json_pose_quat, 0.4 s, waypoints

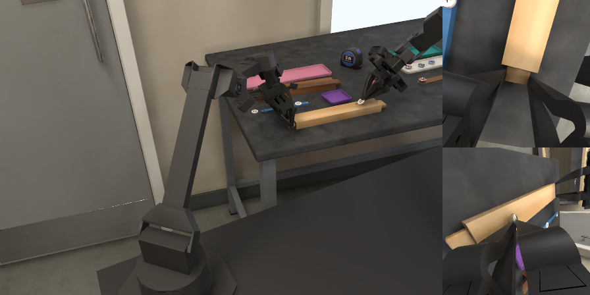R 404 -212 43, 11 74 -67, 10 66 74, 1. L 434 22 19, -5 -29 -96, -99 15 0, 32. Camera -445 529 626, 78 -27 -56, -38 -92 -9
{"right": {"position": [0.404, -0.212, 0.043], "rotation": [0.027, 0.069, 0.911, 0.406], "gripper": 0.001}, "left": {"position": [0.434, 0.022, 0.019], "rotation": [0.114, 0.645, -0.749, 0.097], "gripper": 0.032}}

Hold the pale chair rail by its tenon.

{"right": {"position": [0.405, -0.207, 0.038], "rotation": [0.028, 0.073, 0.911, 0.405], "gripper": 0.000}, "left": {"position": [0.434, 0.023, 0.019], "rotation": [0.114, 0.645, -0.749, 0.096], "gripper": 0.021}}
